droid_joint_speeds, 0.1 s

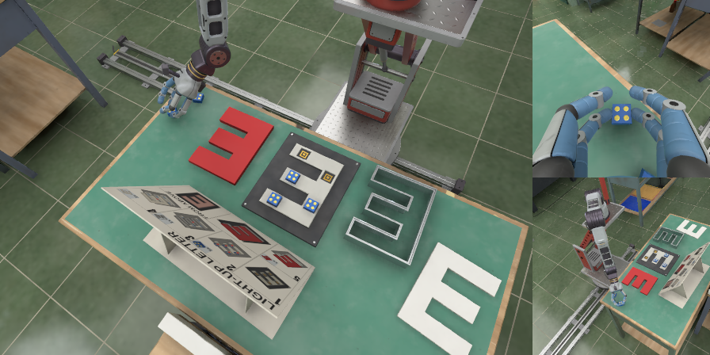R joints 44 68 103 -4 -41 91, 634 -478 44, 58 -50 -64, -66 -75 0, 23, tips 18 -19 146, 18 19 147, -18 22 147, -18 -21 148. Torso joints 615. Base. Camera 994 173 801, -35 -29 -89, -52 85 -7

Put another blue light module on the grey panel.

[-0.19, -0.18, 0.50, -0.08, -0.33, -0.02, 0.82, 0.000, 0.000, 0.000, 0.000, 0.000, 0.000, 0.000, -0.010, 0.000, 0.000, 0.000, 0.000, 0.000, 0.000, 0.000, 0.00]
